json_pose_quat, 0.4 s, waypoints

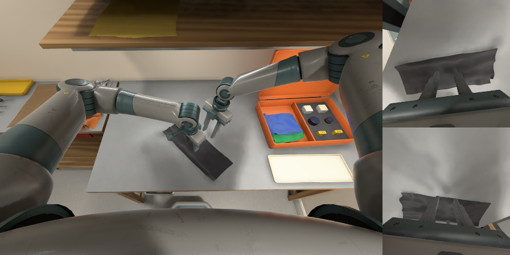R 521 -89 854, -17 18 -97, -73 -68 0, 45. L 451 -5 850, 4 -5 -100, 73 68 0, 43. Base. Head 0 58. Camera 126 0 1537, 52 0 -85, 0 -100 0
{"right": {"position": [0.521, -0.089, 0.854], "rotation": [0.050, -0.910, 0.396, 0.113], "gripper": 0.045}, "left": {"position": [0.451, -0.005, 0.850], "rotation": [0.031, 0.401, 0.916, -0.015], "gripper": 0.043}, "base": [0.000, 0.000, 0.000], "head": [0.000, 1.014]}

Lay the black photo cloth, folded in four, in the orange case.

{"right": {"position": [0.521, -0.086, 0.853], "rotation": [0.049, -0.915, 0.385, 0.114]}, "left": {"position": [0.453, -0.012, 0.814], "rotation": [0.027, 0.386, 0.922, -0.008]}, "head": [-0.003, 1.013]}
